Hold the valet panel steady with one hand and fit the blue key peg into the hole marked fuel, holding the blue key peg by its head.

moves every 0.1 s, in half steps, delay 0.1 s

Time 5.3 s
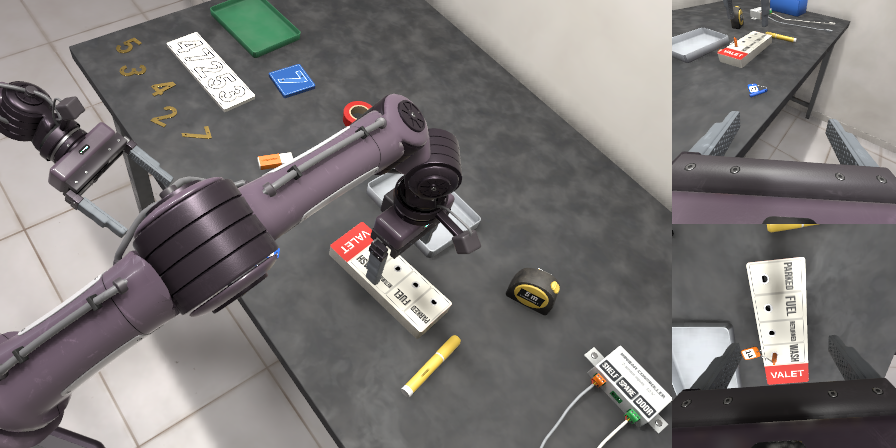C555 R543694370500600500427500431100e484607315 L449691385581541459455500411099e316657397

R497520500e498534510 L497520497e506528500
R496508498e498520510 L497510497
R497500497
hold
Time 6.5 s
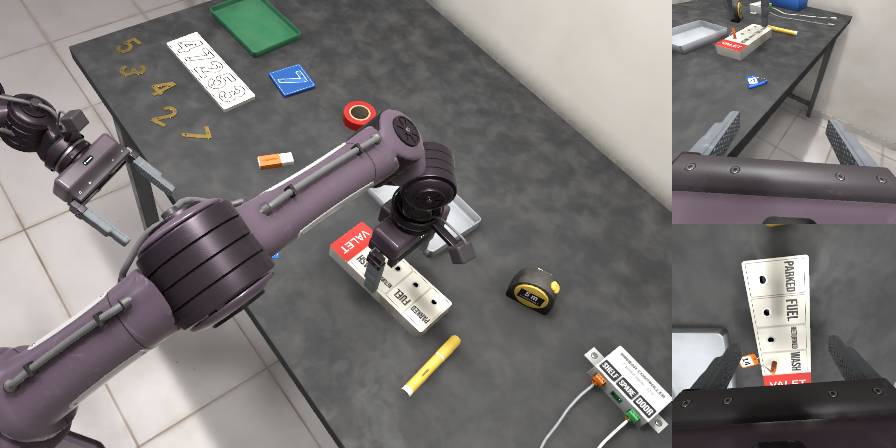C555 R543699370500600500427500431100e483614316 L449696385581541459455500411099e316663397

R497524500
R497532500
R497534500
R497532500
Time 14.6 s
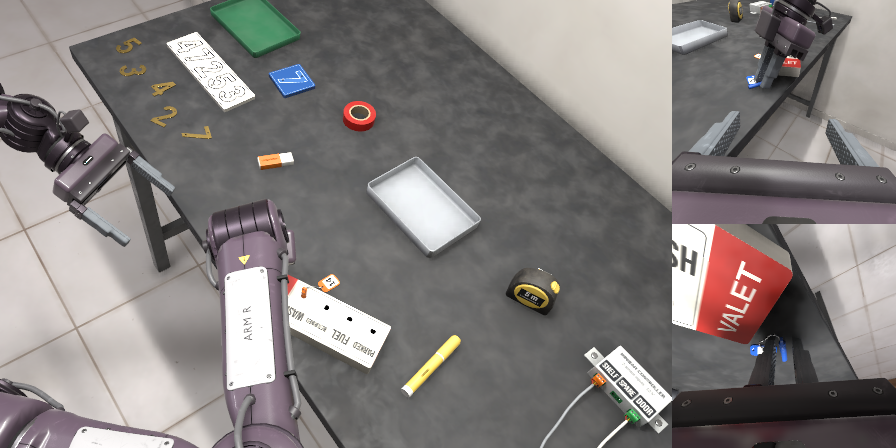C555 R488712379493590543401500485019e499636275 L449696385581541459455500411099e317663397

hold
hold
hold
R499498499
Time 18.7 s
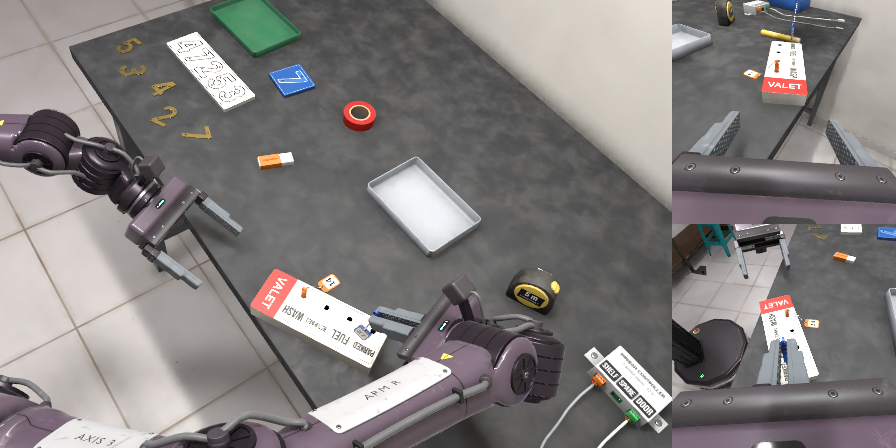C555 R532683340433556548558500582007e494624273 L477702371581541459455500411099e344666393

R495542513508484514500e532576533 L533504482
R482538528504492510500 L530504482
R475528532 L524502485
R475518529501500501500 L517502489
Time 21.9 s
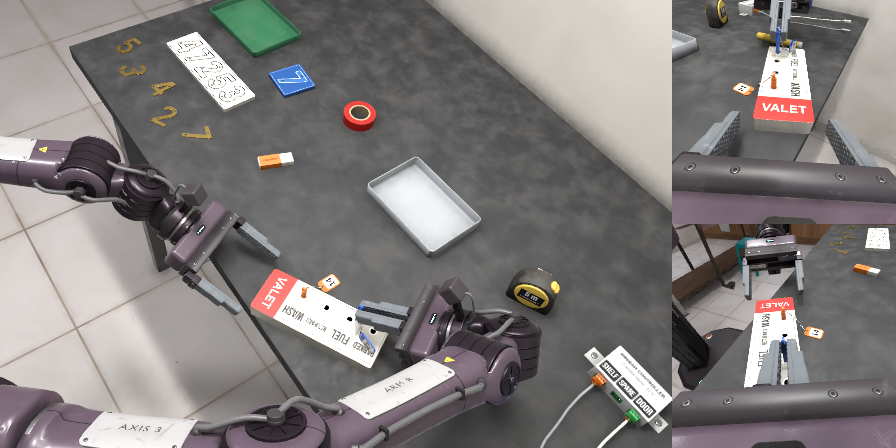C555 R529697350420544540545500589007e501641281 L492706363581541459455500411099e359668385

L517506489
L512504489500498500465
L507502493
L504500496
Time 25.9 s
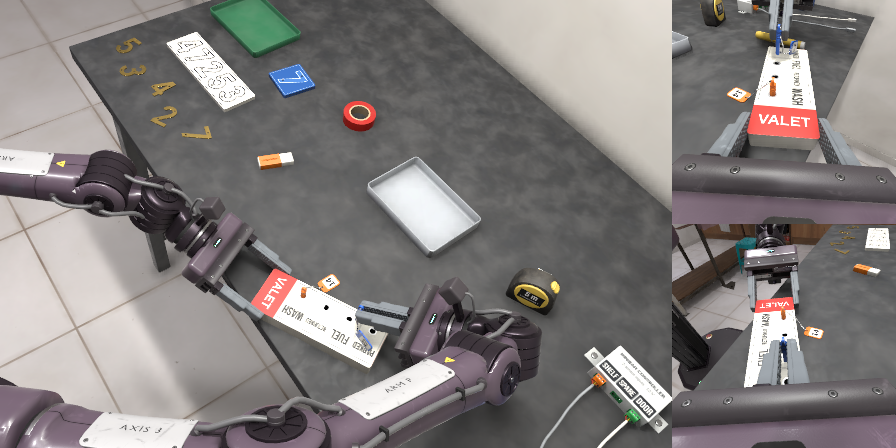C555 R529697350420544540545500589007e501641281 L498709360582541459455500410075e365669382

hold
hold
hold
hold
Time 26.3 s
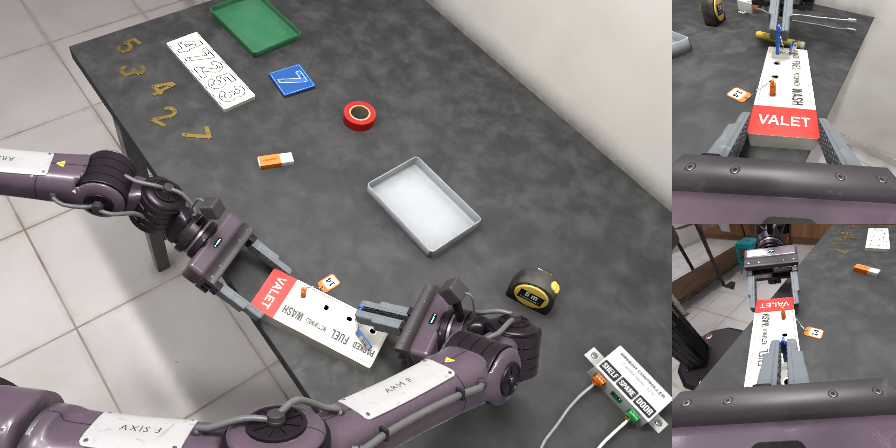C555 R529697350420544540545500589007e501641281 L498709360581541459455500410075e365669382

R492498497
R489498500501498499500
R483498502
R482500504500498500500
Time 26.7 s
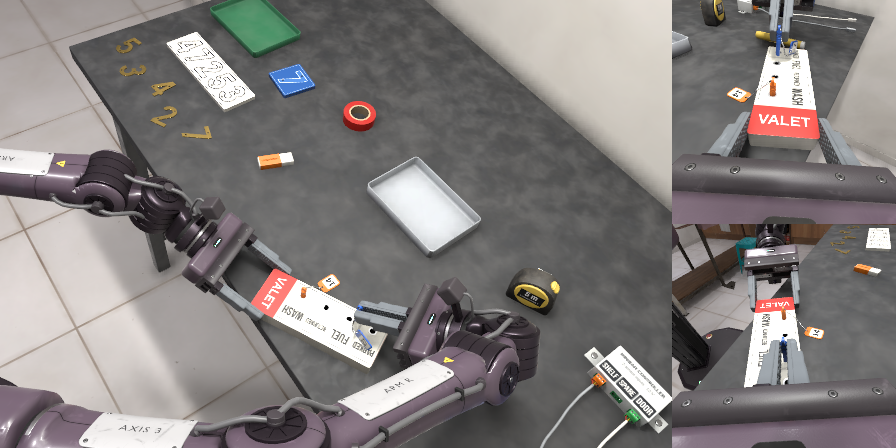C555 R528697350419544540544500590007e501640281 L498709360582541459455500410075e365669382

R484502501500498500500
R489504500500496500500
R493502498500496500500
R494502497500496500500
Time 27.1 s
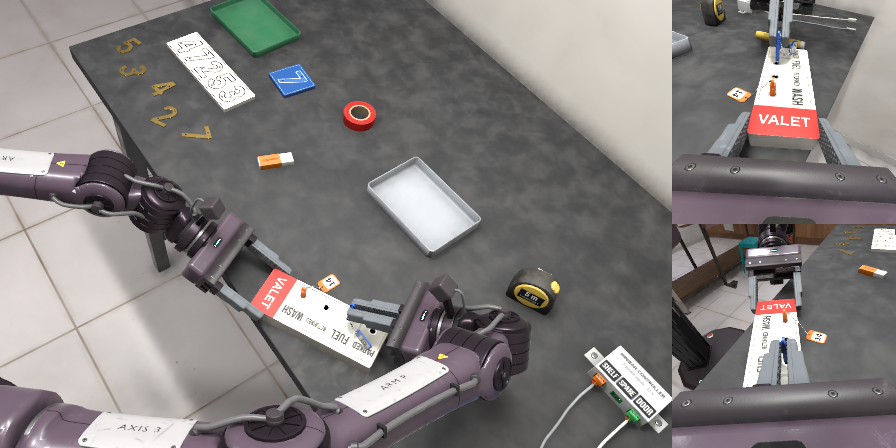C555 R526698351418543538542500591007e501640281 L498709360582541459456500410075e365669382

R494502497500496500500
R497502497
R497500497
R494502497
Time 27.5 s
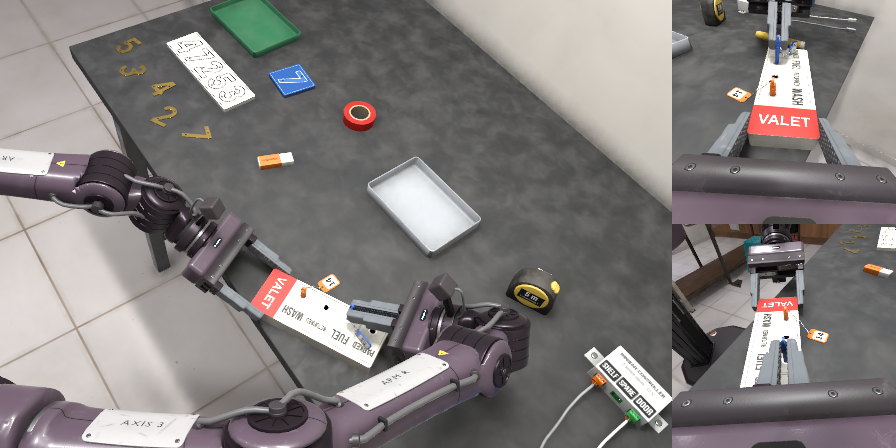C555 R526700351417543536540500592007e501642283 L498709360581541459456500410075e365669382

R494502497501504499500
R496500496500508500500
R496498496500512500500
R494500497500512500500
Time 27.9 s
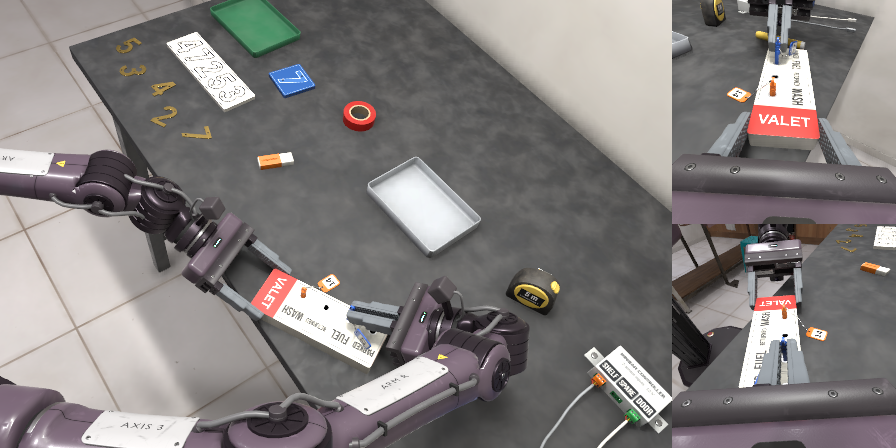C555 R526700351419543540544500590007e501641280 L498709360582541459455500410075e365669381

hold
hold
hold
hold
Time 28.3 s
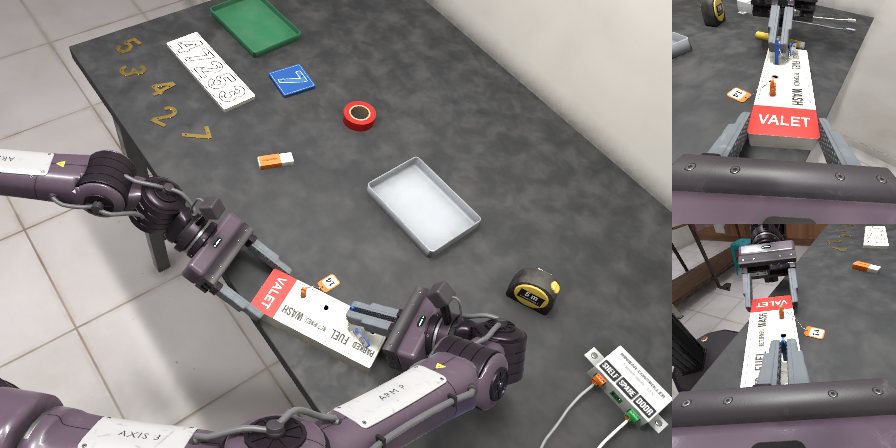C555 R526701351421543543547500588007e501641279 L498709360582541459455500411075e365669381

R494502497
R494508497
R494514497
R494514497
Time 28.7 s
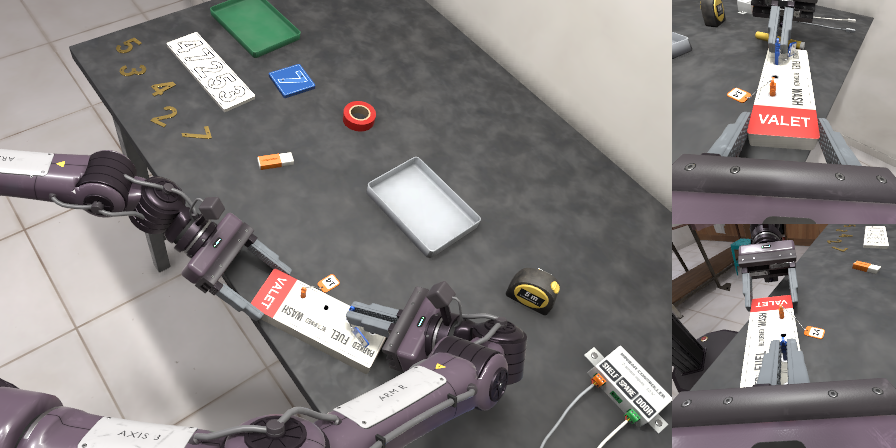C555 R526702351421543543548500588007e501642279 L498709360582541459455500410075e365669381

R496512496
R496512496
R496514496
R496514496
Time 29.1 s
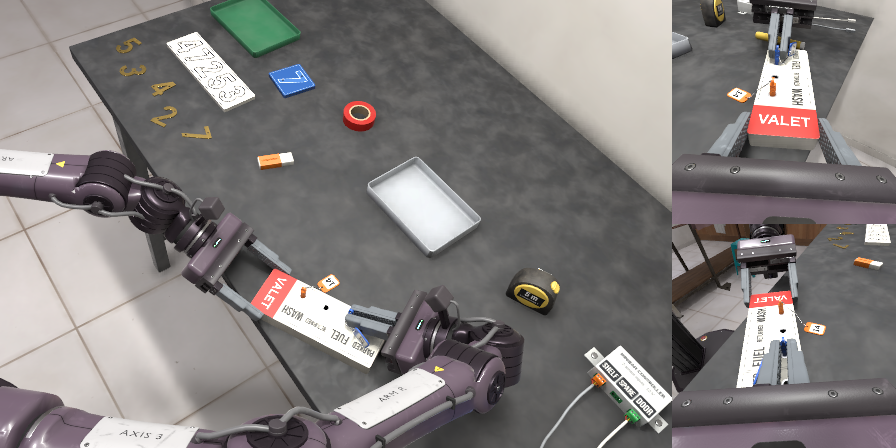C555 R526703351420543543547500588007e501643280 L498709360582541459455500410075e365669381

R496512496
R496512496
hold
L499500499
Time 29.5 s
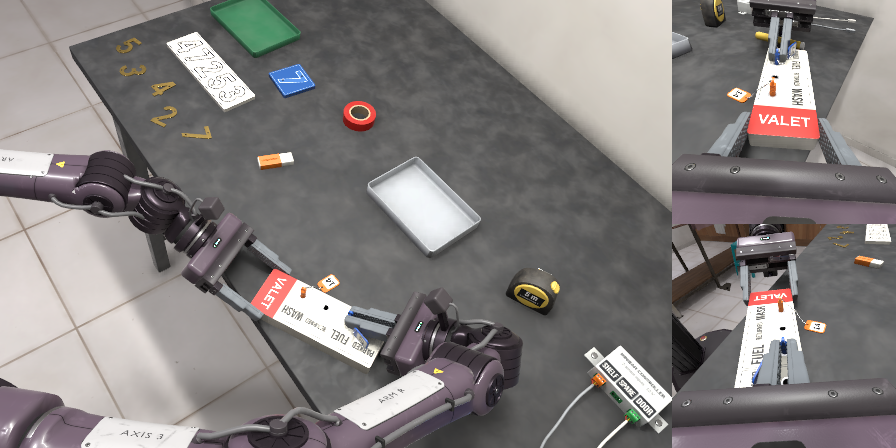C555 R526704351420542543547500588007e501644280 L498709360582541459455500410075e365669381

hold
hold
R496504496
R496496496
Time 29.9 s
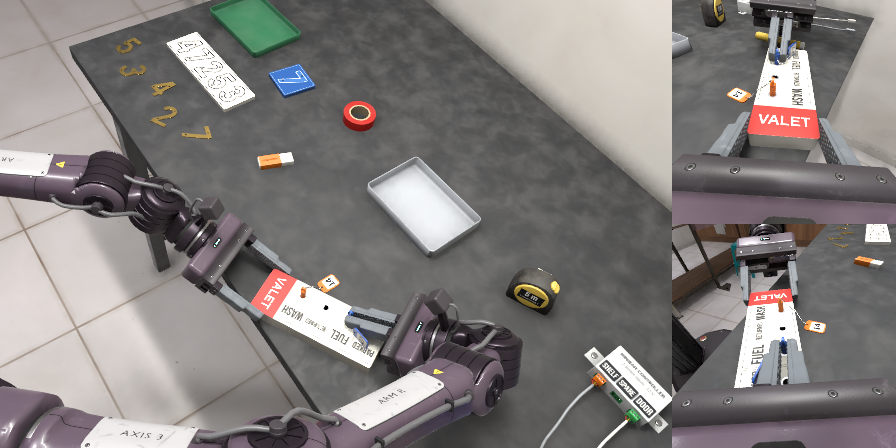C555 R526704351420542543547500588007e501644280 L498709360582541459455500410075e365669381

hold
hold
R494496497 L497500500500500500500
hold
hold
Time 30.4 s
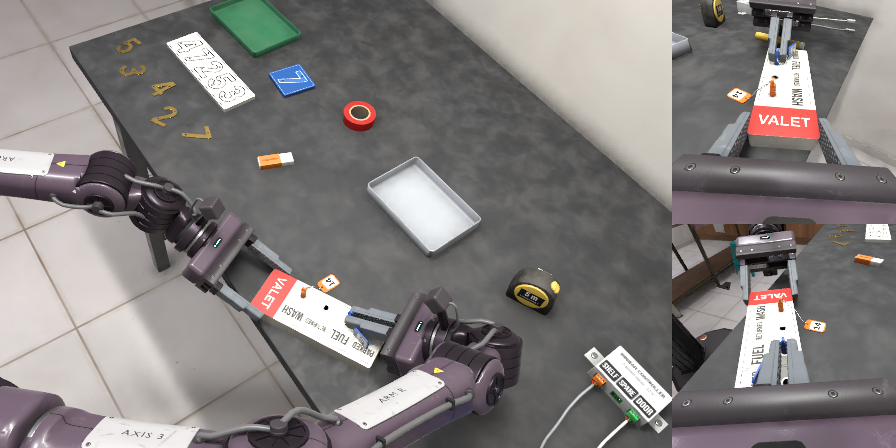C555 R526704351421543543548500588007e501643280 L498709360582541459455501411075e365669381

hold
L497500497
R496496496501500499511
hold
R494498497
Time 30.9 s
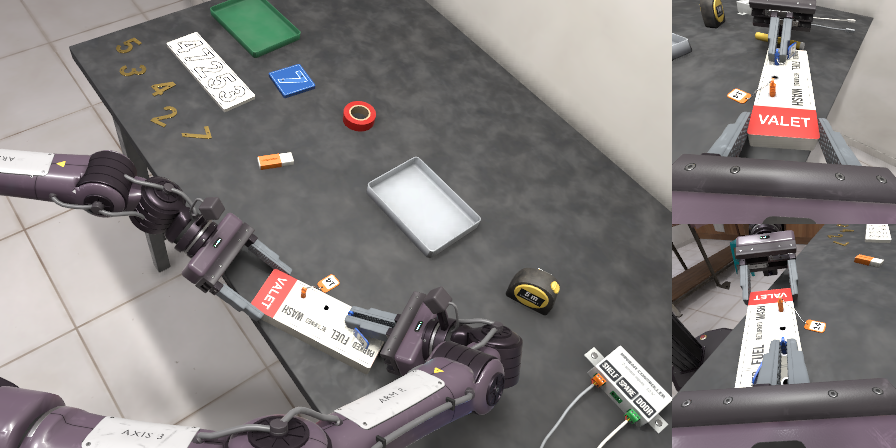C555 R526704351421543543548500588007e501643279 L498709360582541459455500411075e365669381

hold
R494500497 L496500498500500500523
hold
hold
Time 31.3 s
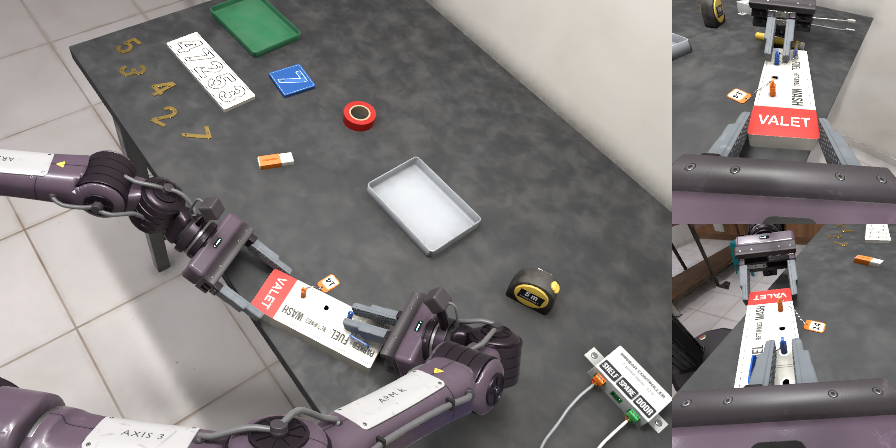C555 R526704351421543543548500588018e501643280 L498709360582541459455501411075e364669382

hold
hold
L499496499
R496498496
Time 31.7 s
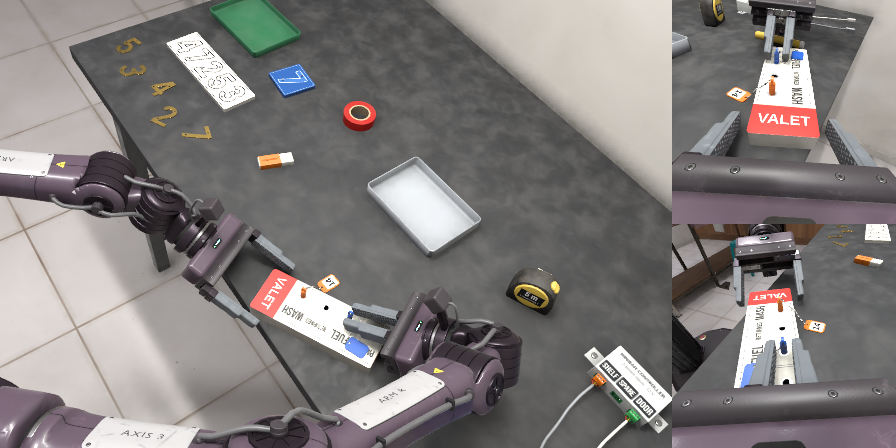C555 R526704351421543543548500588018e501643280 L498709360582541459455500411098e364669382

R499496493
R503492492499500499500
R510482487499500499503 L493496501
R516472485497500494519 L489494503
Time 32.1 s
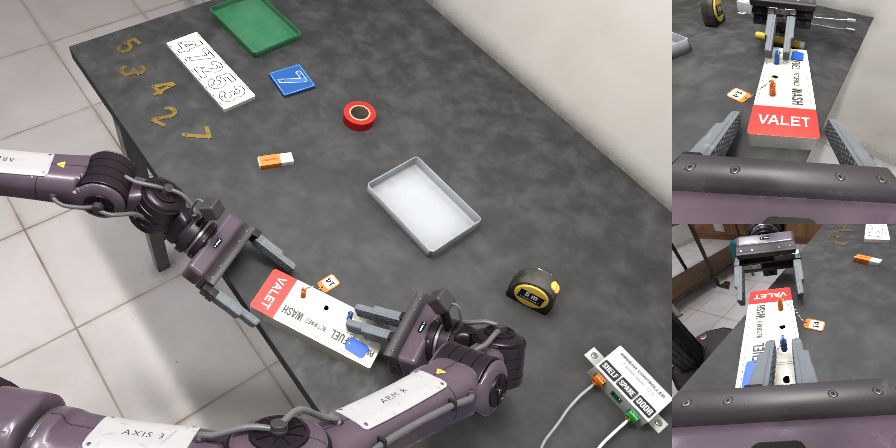C555 R528703350421544543548500588018e501643280 L498709360582541459455500411098e364669382

R512462489489500480500 L480492508
R502454493481498463540 L470490512
R482464495474498453529 L459486517
R465486498473498448534 L453482520
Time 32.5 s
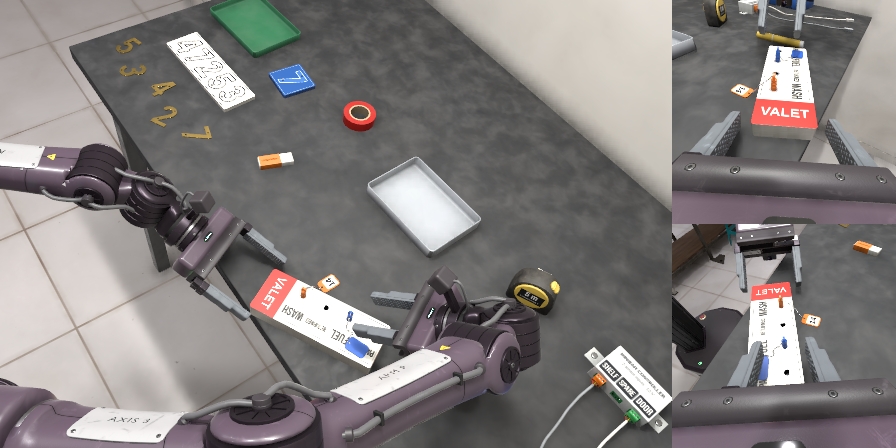C555 R529695349434567535547500588062e495624282 L492707363582541459455500411098e358668386

R459502501474498450500 L450476523
R462510501477498456518 L450472523
R467510501482498464500e447440534 L454472519
R473508501485498473504e463462522 L460474516
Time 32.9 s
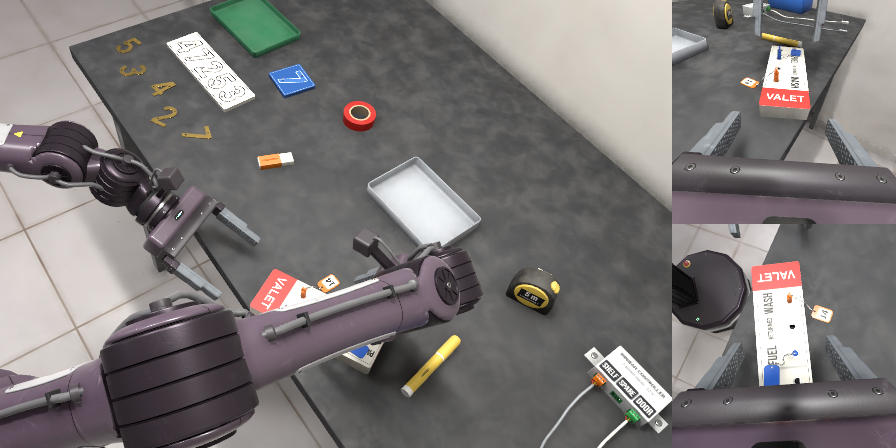C555 R521697349460589521546500589094e480603289 L481701369582541459455501411098e348666391

R483504500491498481500 L470478512
R487502498495500489500 L476484509
R493500498497500494500 L481488507
L487492504
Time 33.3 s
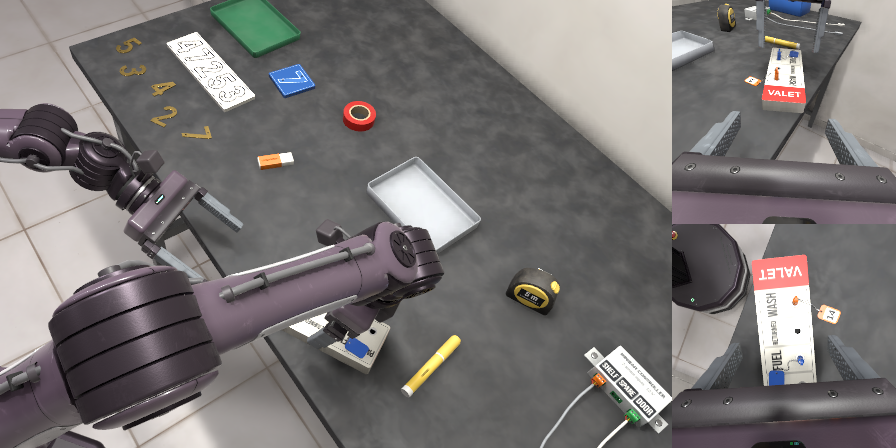C555 R518698349469594516546500589098e476599291 L476698371582541459455500411098e343664393

L493496501
hold
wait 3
R499498501
hold
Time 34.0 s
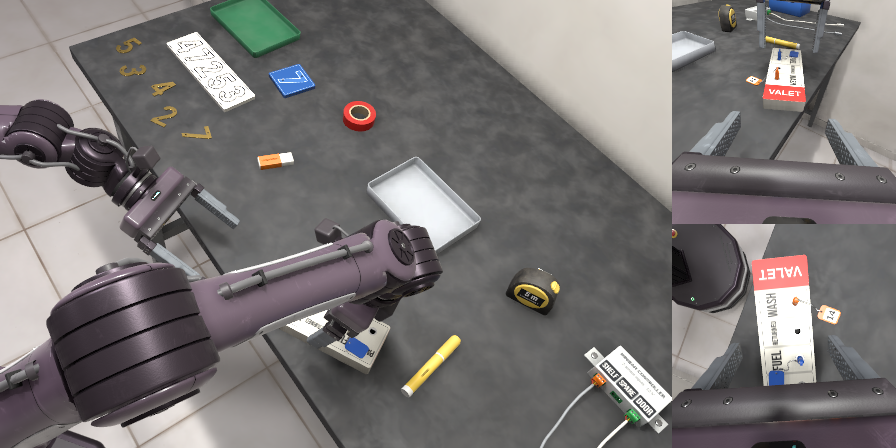C555 R518698349470594516545500589098e476599291 L475698372582541459455500411098e342664394

hold
hold
R499504499
R499512499e516514499
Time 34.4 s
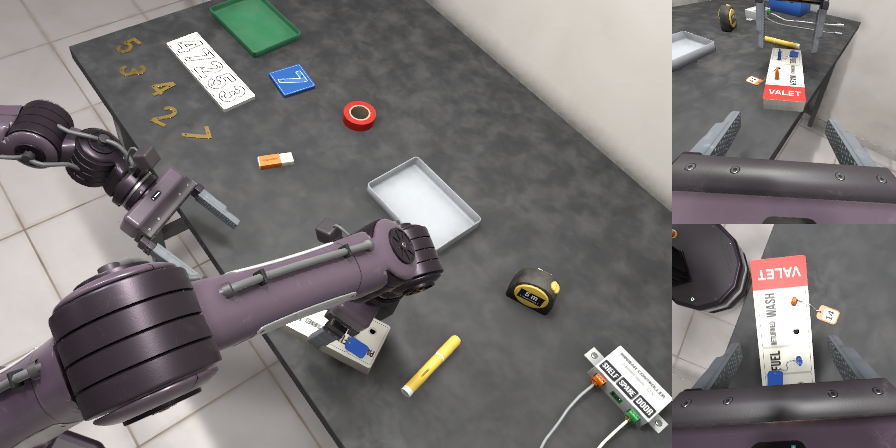C555 R519699350469594516545500589098e476599291 L475698372582541459455500411098e342664394

R499522499e523520498
R499530499e525524501
R499534499e524524502
R499532499e521522505
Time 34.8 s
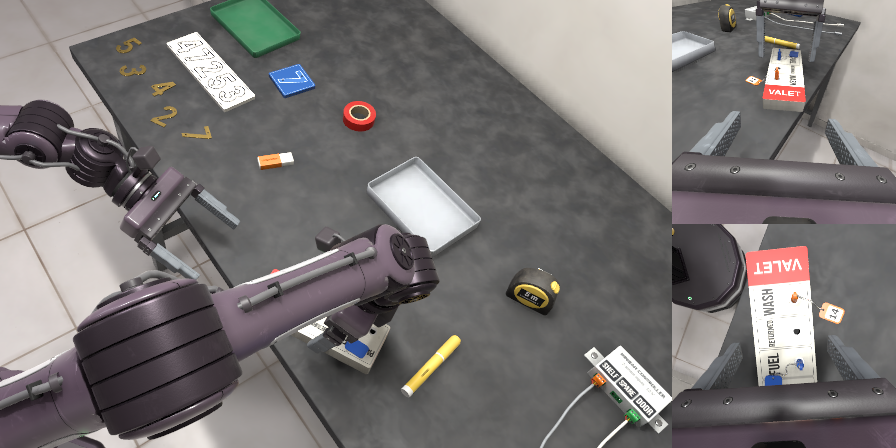C555 R519705350469594516545500589098e480603290 L476698371582541459455500411098e342664394

R496524498
R497518497500500500466
R497512497
R499508499
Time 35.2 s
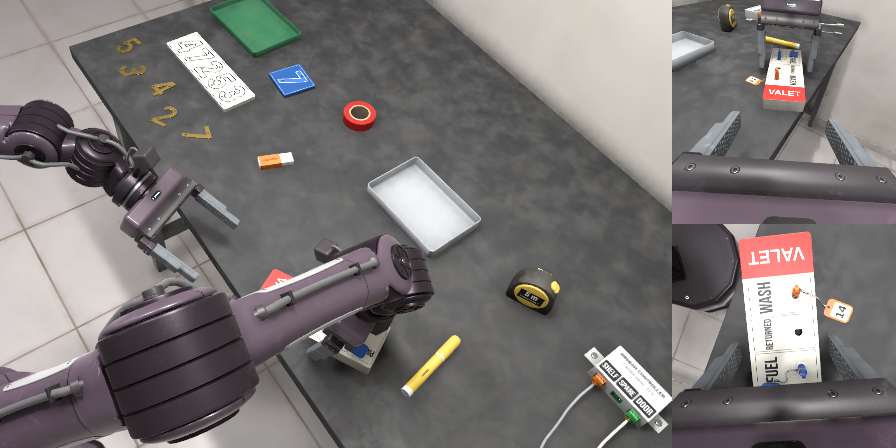C555 R519710350469594516545500589098e482605290 L475698372582541459455500411098e342664394

hold
hold
hold
hold
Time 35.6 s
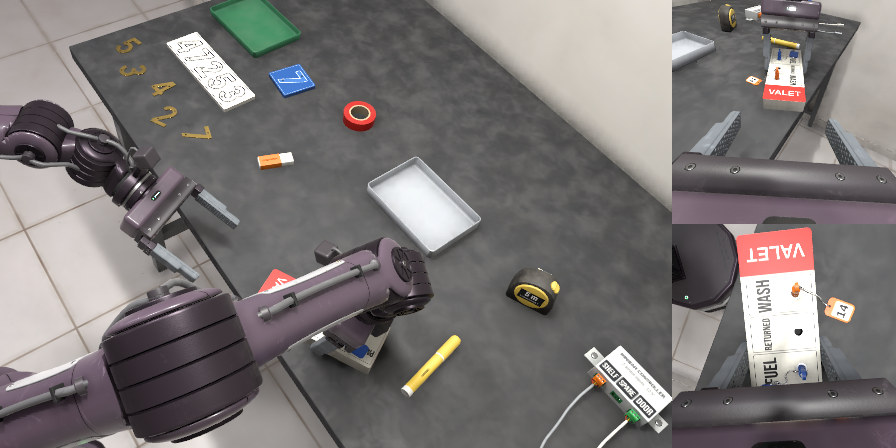C555 R519711350469594516545500589075e483606291 L476698372582541459455500411098e342664394

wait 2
R501498501500504500500
R504498504500510500500
R510498507500514500500
R515498510499518499500
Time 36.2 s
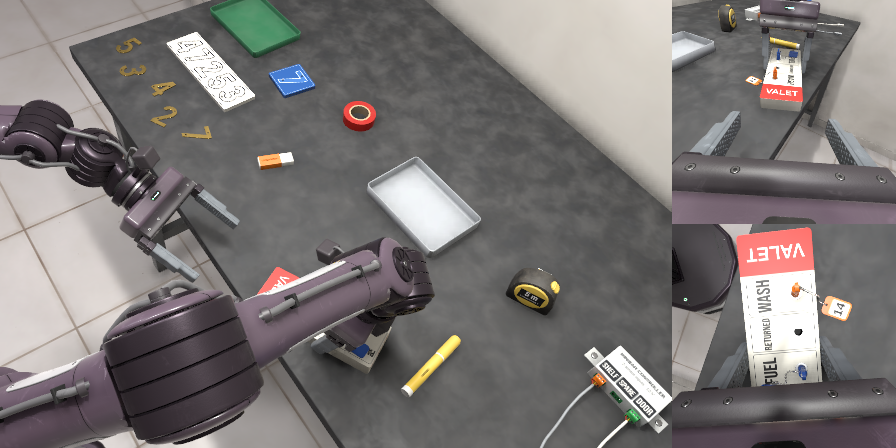C555 R520711351470594517550500587075e484607290 L475698372582541459455500411098e342664394

R521498513499522499500
R531500520499524499500
R539500526499524499500
R542500529499518499500
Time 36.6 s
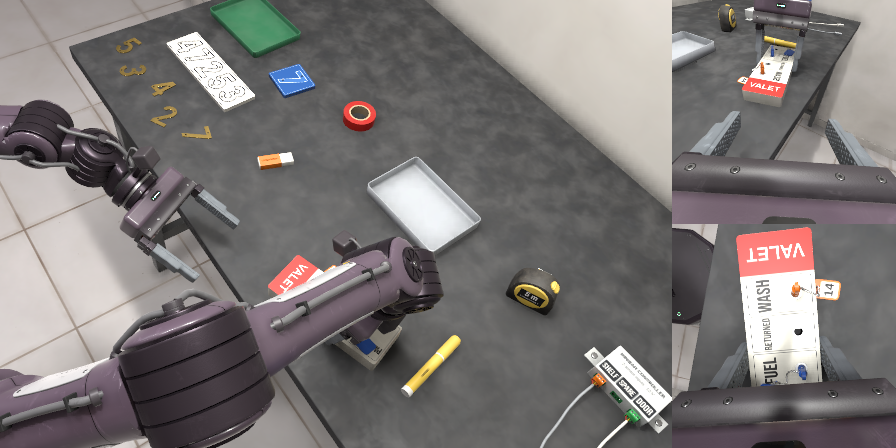C555 R525711354473594521561500579075e486609290 L475697371582541459455500411098e342664394

R542500532499510499500
R540500531
R538500528
R533498526
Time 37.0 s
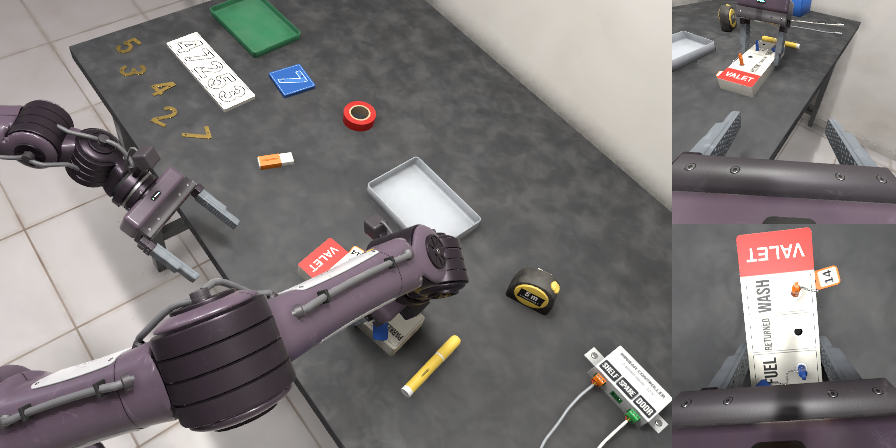C555 R535711361475594524568500573075e490614296 L475698372582541459455500411098e342664394

R529498522
R524498519
R519498515
R515498513
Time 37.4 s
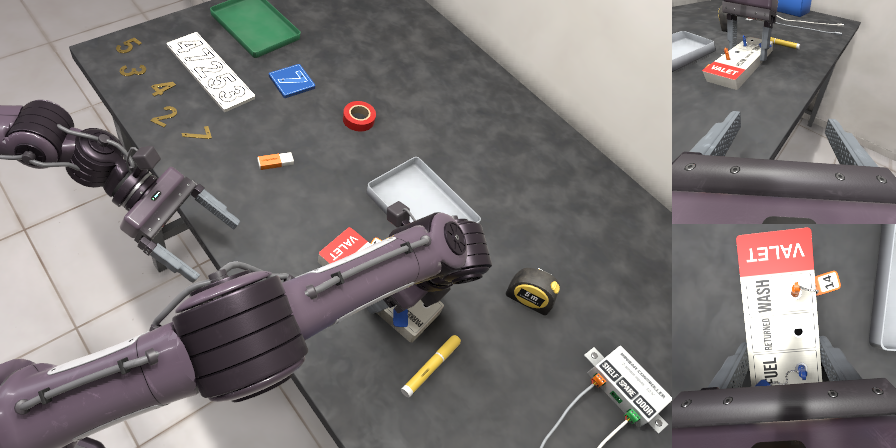C555 R542711367475594524568500573075e492620303 L476698372582541459455500411098e342664394

R511498509
R507498504
R504498502
hold
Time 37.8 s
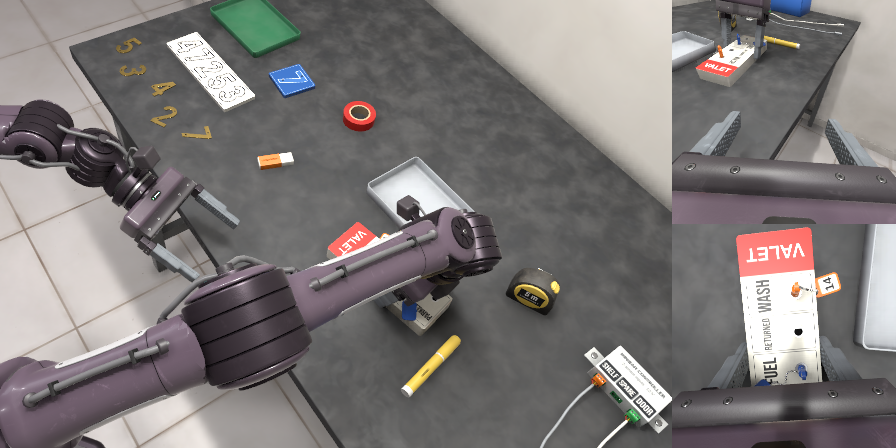C555 R546711369475594524568500573075e493623307 L475698372582541459455500411098e342664394

hold
hold
R496498498500500500523
hold
hold
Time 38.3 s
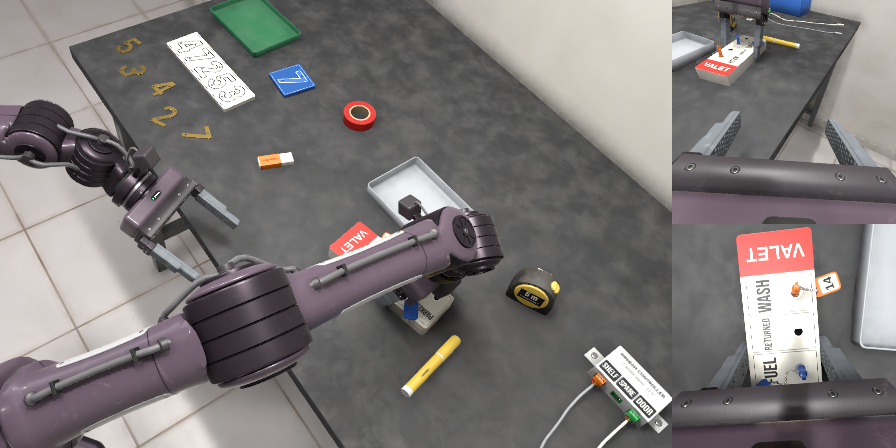C555 R546711369475594523568500573075e493623307 L476698372582541459455500411098e342664394

R496496498
hold
hold
hold
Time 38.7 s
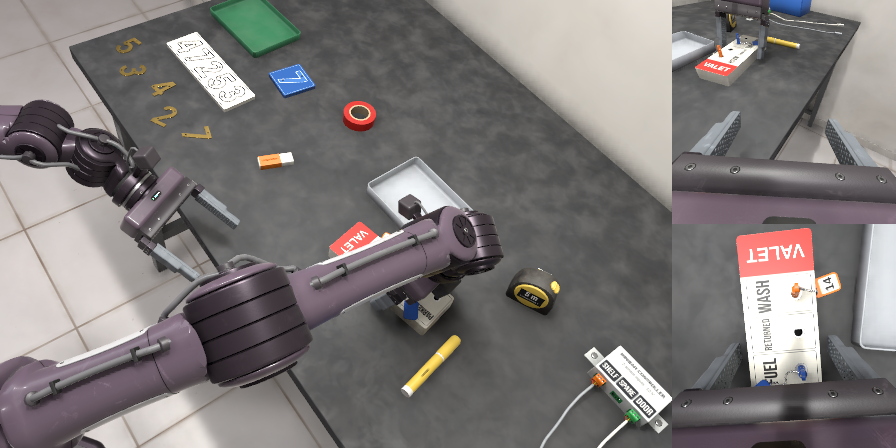C555 R546711369475594523568500573098e492623307 L476698372582541459455500411098e342664394

R499498499
hold
hold
R496494498
R496490498
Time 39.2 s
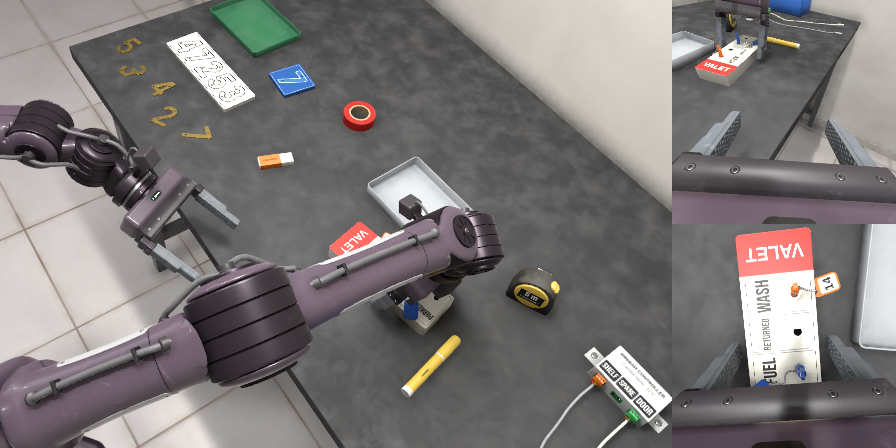C555 R546711369475594523568500573098e492623307 L476698372582541459455500411098e342664394

R497482497
R497474497
R496464498
R496454498
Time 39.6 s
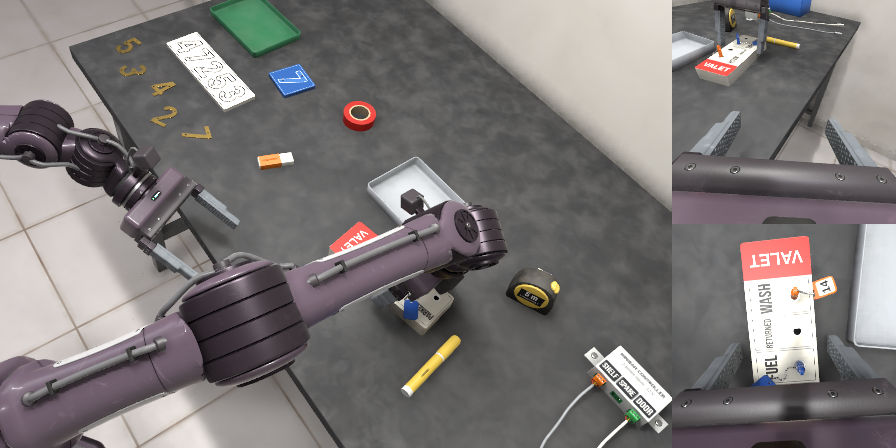C555 R546706369475594523568500573098e491620306 L476698372582541459455500411098e342664394

R494444497
R493438493
R486442486
R478454477
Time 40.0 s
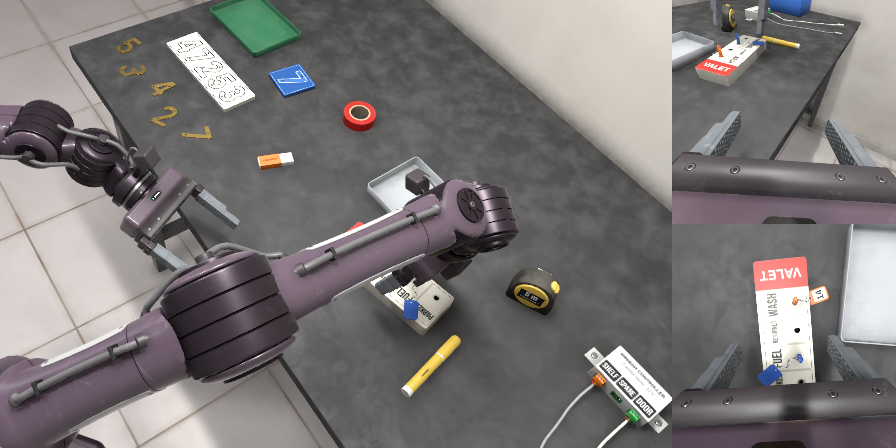C555 R545693368475594524568500573098e488614304 L476698372582541459455500411098e342664394

R475466474
R478474477
R483482483
R489488488
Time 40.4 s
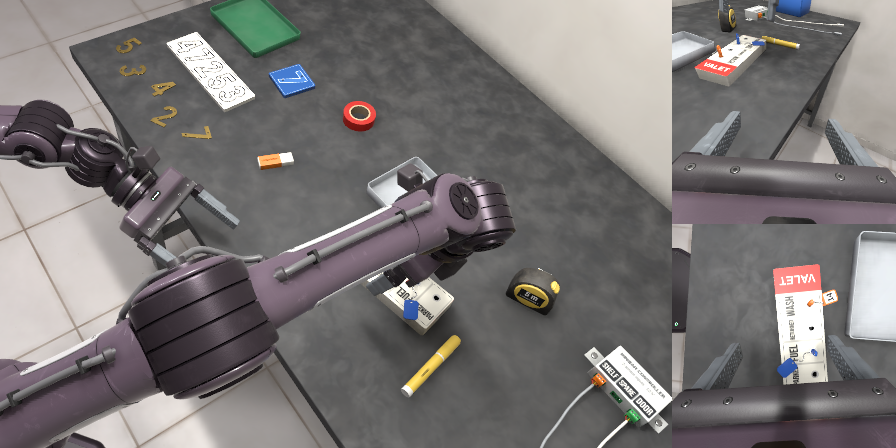C555 R540688363475594524568500573098e485609299 L475698371582541459455500411098e342664394

R493492493
hold
hold
hold
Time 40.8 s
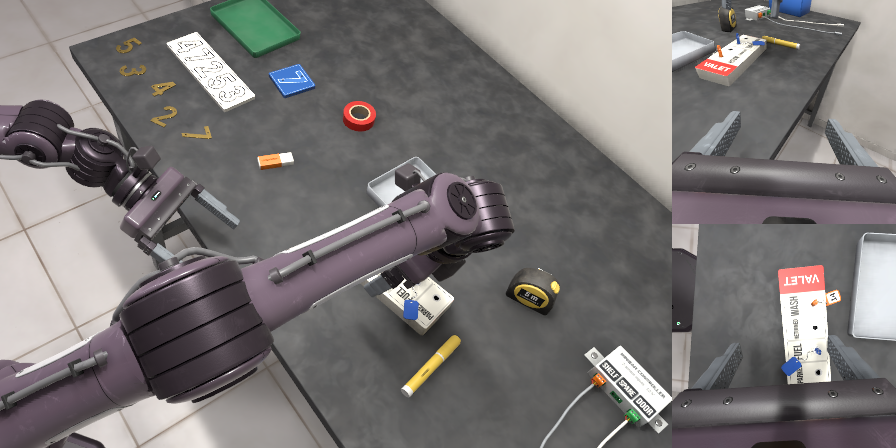C555 R540687363475594523568500573098e484608298 L476698372582541459455500411098e342664394

hold
hold
hold
hold
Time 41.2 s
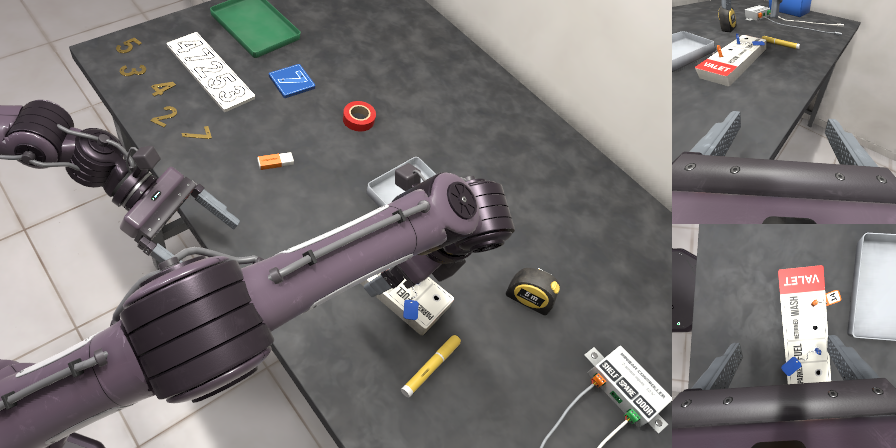C555 R540687363475594523568500573098e484608298 L476698372582541459455500411098e342664394

hold
hold
hold
hold
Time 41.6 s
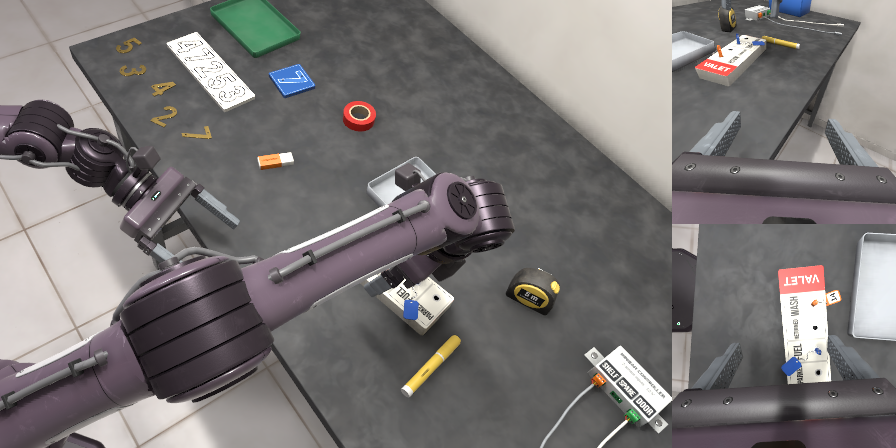C555 R540687363475594523568500573098e484608298 L476698372582541459455500411098e342664394

done
